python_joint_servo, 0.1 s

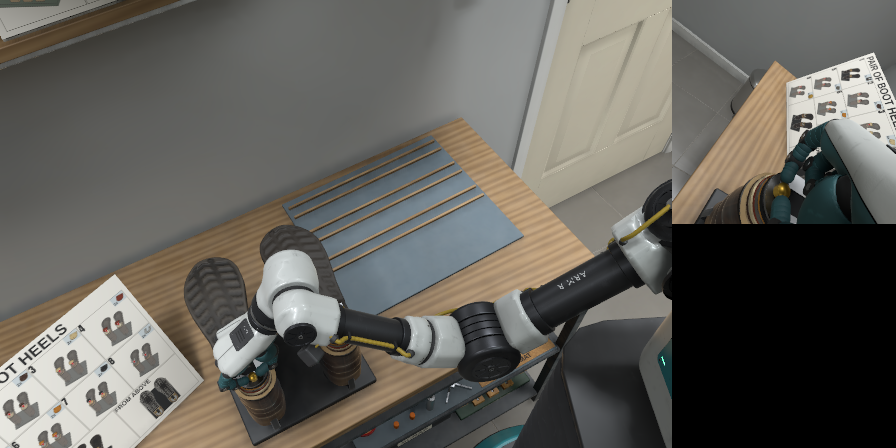R joints 47 -10 78 5 -90 -19, 636 -114 1033, 0 0 -100, 90 43 0, 5, tips 17 32 107, 19 59 108, 6 45 63, -10 43 56, -22 42 51. Torso joints 401. Base. Camera 442 268 1956, 4 -59 -81, -100 3 -7
arm.servo_j([0.825, -0.169, 1.368, 0.091, -1.576, -0.328])
arm.gripper.move(0.005)
arm.move_thumb(0.017, 0.032, 0.107)
arm.move_index(0.019, 0.059, 0.108)
arm.move_middle(0.006, 0.045, 0.063)
arm.move_ring(-0.010, 0.043, 0.056)
arm.move_little(-0.022, 0.042, 0.051)
torso.move(0.401)
base.move(0.000, 0.000, 0.000)

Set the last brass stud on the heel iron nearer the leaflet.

arm.servo_j([0.832, -0.170, 1.376, 0.087, -1.589, -0.319])
arm.gripper.move(0.010)
arm.move_thumb(0.017, 0.028, 0.108)
arm.move_index(0.019, 0.062, 0.108)
arm.move_middle(0.006, 0.045, 0.064)
arm.move_ring(-0.010, 0.042, 0.056)
arm.move_little(-0.021, 0.042, 0.051)
